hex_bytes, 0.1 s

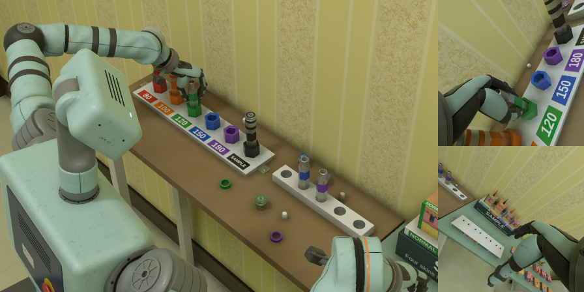R 207 908 633, 0 100 0, 82 0 57, 81, tips 13 -10 103, 18 89 104, 3 90 105. L -124 1170 1476, 1 100 -1, -94 1 -35, 16, tips 13 -23 104, 21 -52 105, 5 -50 105. Base. Camera 1237, -3 67 74, 100 5 0

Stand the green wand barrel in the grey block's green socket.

8008008008008008000008008008008008008008008008008008008007FE8007F1FDF800800800800800800800800800800800800
